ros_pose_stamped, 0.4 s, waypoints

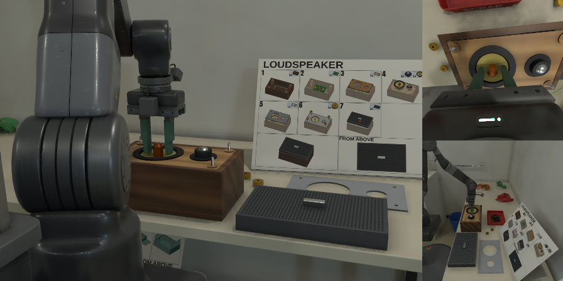R 466 89 112, 0 0 -100, -1 -100 0, 38. Base. Camera -392 -328 381, 91 32 -26, 32 -95 -1
pose: {position: {x: 0.4658, y: 0.0885, z: 0.1124}, orientation: {x: -1.000, y: 0.003, z: -0.001, w: 0.001}}
gripper: {position: 0.0384}
base: {forward: 0.0000, left: 0.0000, turn_left: 0.000}

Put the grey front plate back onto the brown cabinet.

pose: {position: {x: 0.4742, y: 0.0726, z: 0.1652}, orientation: {x: -1.000, y: 0.004, z: -0.001, w: 0.001}}
gripper: {position: 0.0574}
base: {forward: 0.0006, left: -0.0003, turn_left: 0.001}
